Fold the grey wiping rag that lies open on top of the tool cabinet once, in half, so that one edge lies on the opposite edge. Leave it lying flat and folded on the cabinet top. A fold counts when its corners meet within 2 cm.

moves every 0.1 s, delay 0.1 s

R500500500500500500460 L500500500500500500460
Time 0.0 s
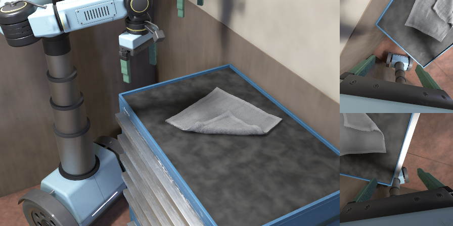C537 R477652503500600500444500417110e404608489 L515636573500600501444500417110e503592646

R502502500500502500460 L502503498500499499460
R504506500499506500460 L505508494500496498460
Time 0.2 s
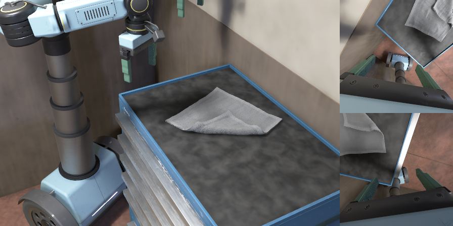C537 R477652503500600500444500417096e404608489 L515636573500600500444500417103e503592646

R508511501499510499460 L510514489500493497460
R512516501498514499460 L515520485499490495460
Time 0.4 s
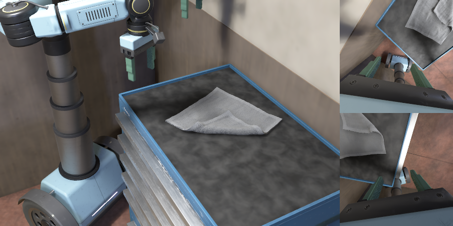C537 R478654503500600499439500421067e404608490 L517639572502600501447501415074e503593645

R513518500497517499470 L517524484498488494463
R513518500498518499500 L518525484499487494500
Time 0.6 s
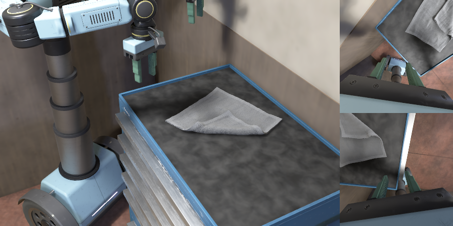C537 R481658504501600498430499428038e406610491 L520644568506600500454503411045e503594642

R512519500498518499500 L518525485499487494500
R511519500497517499500 L517525486499488494500
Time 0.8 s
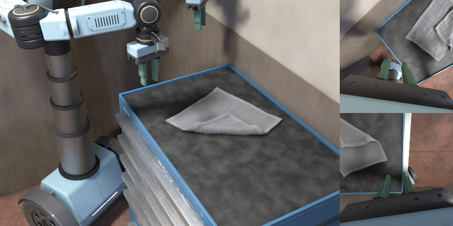C537 R483662504501600496421498439030e409611492 L524649565510599500464504407030e503596639

R511519500497517499500 L516526487499488494500
R511519500498517499500 L514526488498488494500
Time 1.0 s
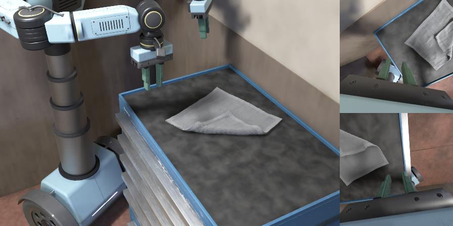C537 R486666503501600494413497450030e411613494 L528655562514599501473505404030e503599635

R510520499498517499500 L513527489498488494500
R509519499497517499500 L512527490499488494500
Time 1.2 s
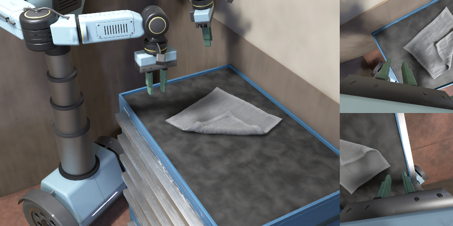C537 R488670503500600492408497462030e413615496 L531661559519598501482504402030e502602632

R508520500497518499500 L511528490499488493500
R508520500498517499500 L510528490499488493500
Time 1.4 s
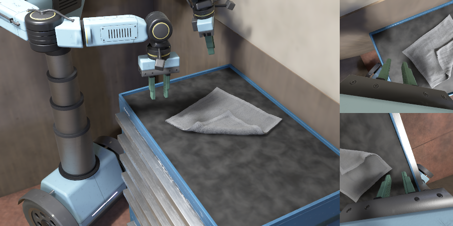C537 R490675503500599490403497475030e415617498 L533667557523597502491505400030e502605628

R507521499498517499500 L510529492499488494500
R506521499497517499500 L509528492499488494500
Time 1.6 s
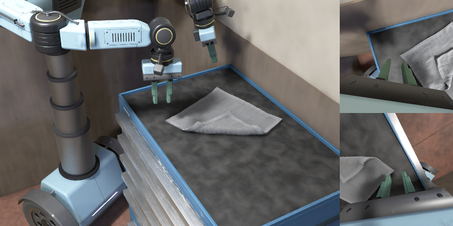C537 R492679503499599489401497488030e418619501 L536674555528596504501504400030e501608625

R505520500497517499500 L508529493499488494500
R504521500498518499500 L507530493499488494500
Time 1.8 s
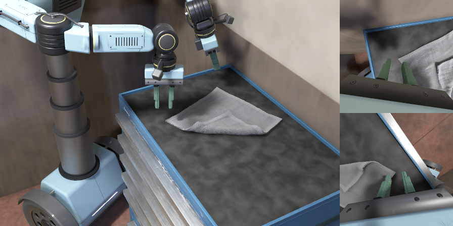C537 R493684503498599487400498501030e420622503 L537680553531595506510503401030e500611621

R504519500498515498500 L506527494499489495500
R502515500498511499500 L504521496499492496500
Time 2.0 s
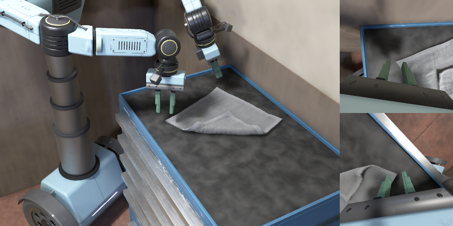C537 R494688503497599486401499515030e421624506 L539686552535593509519502402030e498616617

R501509500499508500500 L502513498499495497500
R501504500499504500500 L501506500499497498500
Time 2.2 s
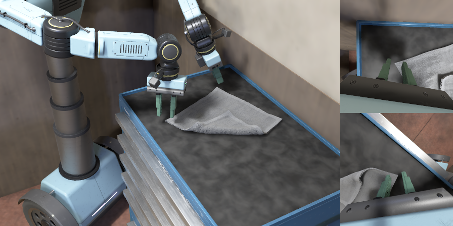C537 R495691503496599485403499522030e422626507 L540691551537592510525501403030e496619614

L501502500
hold
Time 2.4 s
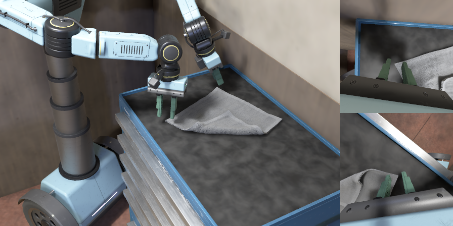C537 R495692503496599484403500525030e423627508 L540691551538592510527500404030e496620613

hold
hold
R500503500500501499500 L500503499
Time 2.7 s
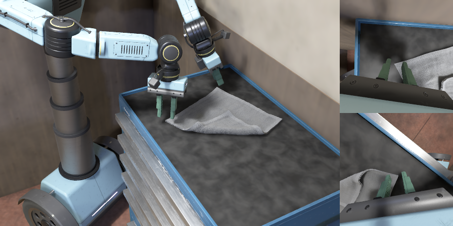C537 R495692503496599484403500525030e423627508 L540692551538592510527500404030e496620613

R500507500 L499507498501500500500
R499510500501500500500 L499510498
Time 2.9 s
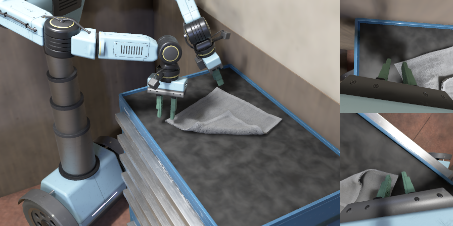C537 R495693503496599484403501525030e423627508 L540692551538592510527500404030e496620613

R500511500 L499511499
R500509500500500500500 L500510500
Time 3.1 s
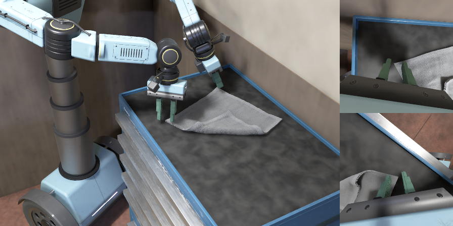C537 R495695503496599485403500525030e423628508 L540694550538592511527500404030e495622612

R500507500 L500508499
R500506499 L500505499
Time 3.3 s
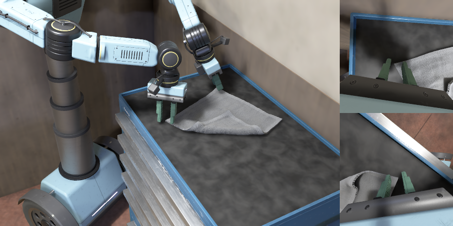C537 R495697503496599485403500525030e423629509 L540697550538592511527500404030e494623611

R500505499 L500504500
L500504500
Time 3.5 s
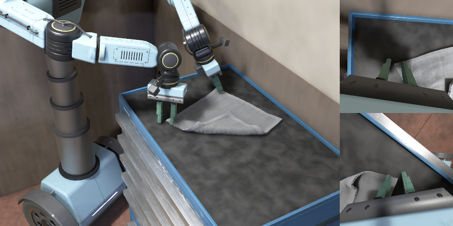C537 R495698503497599485403501525030e423630509 L539698550538592511527500404030e494624611

R500504500500500500495 L500504500500500501495
hold
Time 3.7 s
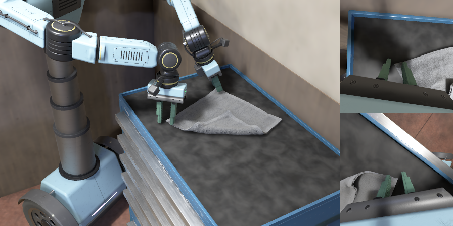C537 R495698503497599485403501525027e423630509 L539698550538592511527500404030e494624611

R499503500500500501495 L501503500500500500495
hold
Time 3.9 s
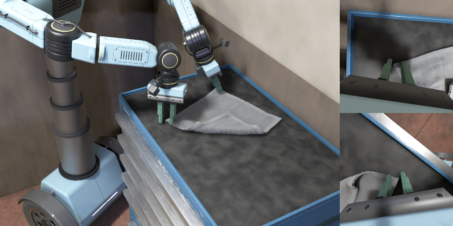C537 R495698503497599485403501525020e423630509 L539698550537592510527500404021e494624611

R499503499500500501495 L500503501501500500495
hold
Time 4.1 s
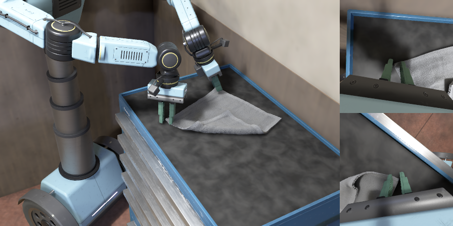C537 R495698503497599485403501525015e423630509 L539698550538592510526500404016e494624611

R498503499500500501495 L501503501501500501495
hold
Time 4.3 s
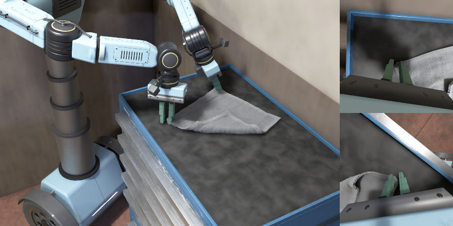C537 R495698503497599485403501525010e423630509 L539698550538592510526500404012e494624611

R498504499500500501497 L501503502500499500497
hold
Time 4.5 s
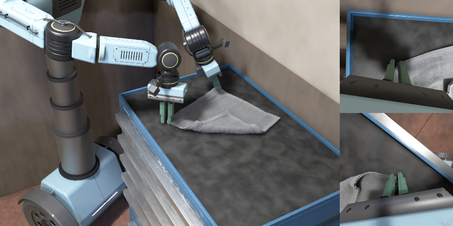C537 R495698503497599485403501525005e423630509 L539698549537592510526500404007e494625610

R498503498500501501497 L501503503501500500497
hold
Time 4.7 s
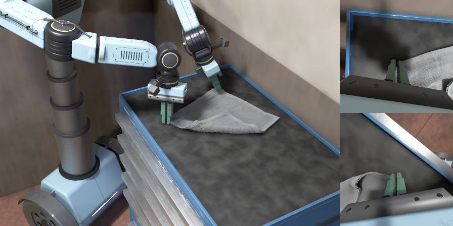C537 R495698503498599485403501525005e423630509 L539698549538592510527499404007e494624611

L502503502
hold
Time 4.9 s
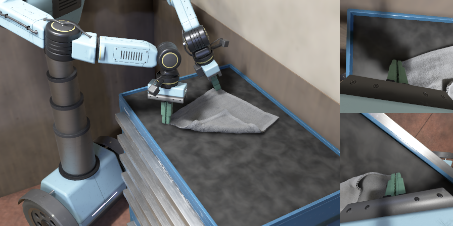C537 R495697503497599485403501526002e423630509 L539698549538592510526500404002e494624611

hold
R498504498499500501505
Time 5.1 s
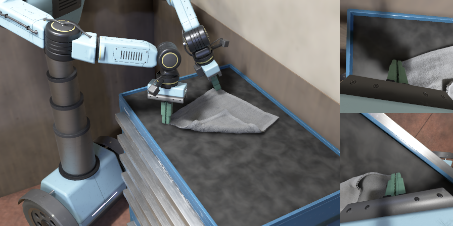C537 R495697503497599485403501526002e423630509 L539698549538592510526500404002e494624611

R499501498 L502501502
R501492499499500499500 L501491499499501499500
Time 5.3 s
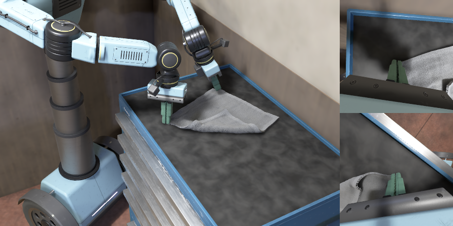C537 R495697503498599485403501525002e423630509 L539698549537592510526500404002e494624611

R504479499499500496500 L501478496498503498500
R506462496497499493500 L503462494497504497500
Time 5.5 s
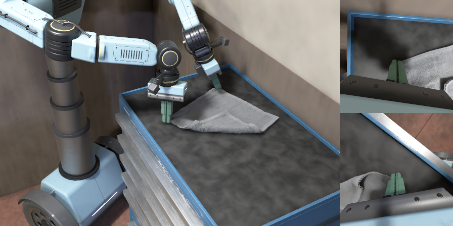C537 R496695503499599484403503525002e423629508 L539696549538592509525499403002e494623611

R508451493495498492500 L506452493495505495500
R511448491495498492500 L508448491495506495500
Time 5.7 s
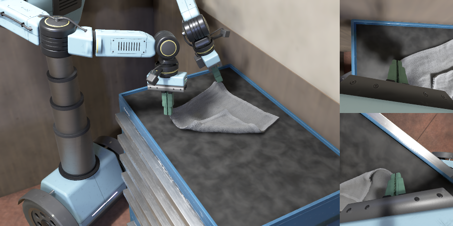C537 R497686502505598481403509524002e421625505 L540686547541591505522495403002e496619613

R513448489495498492500 L510448490495507495500
R513449488495498492500 L511449488495507495500
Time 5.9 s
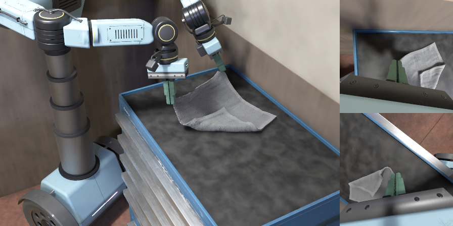C537 R500674500511597478404516522002e419619503 L542675545545589499517490402002e497612616

R514448487495498491500 L511449488494506495500
R515449487495498491500 L511449487494506495500
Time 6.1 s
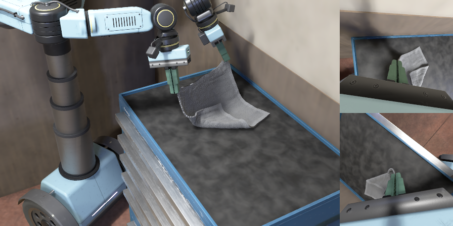C537 R502663497517595474405523520002e419613502 L545664543548588493511486402002e498607618

R515450486494498491500 L513449487494507495500
R516451486494498492500 L513451486495507495500
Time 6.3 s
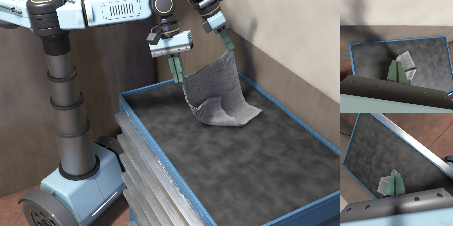C537 R506651494524593471406530518002e418608502 L547652540551585486506481402002e497602619

R516453486495498492500 L512453487495506495500
R513461488496499493500 L510461489495505496500
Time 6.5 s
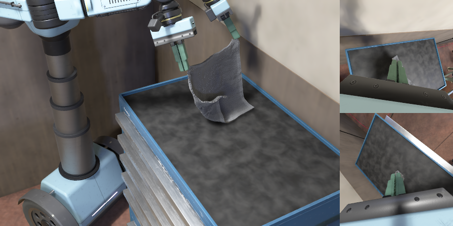C537 R509641491530590467408536515002e418603503 L550642537553583481500477403002e496598618

R510471491497499495500 L509470491496504497500
R506483495498499497500 L505483494
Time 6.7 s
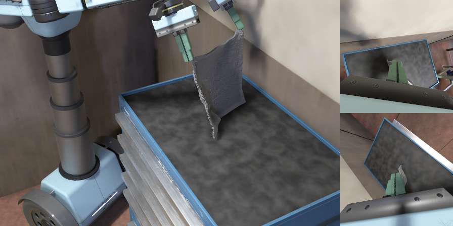C537 R512633488534587465410541513002e419599505 L552633534554581476496474404002e495596617

R503492497 L502492497499501499500
R501497498499500499500
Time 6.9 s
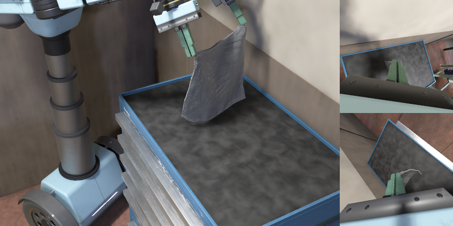C537 R513630487536586464410543512002e419598506 L553630533554580474495473404002e494595616

hold
hold
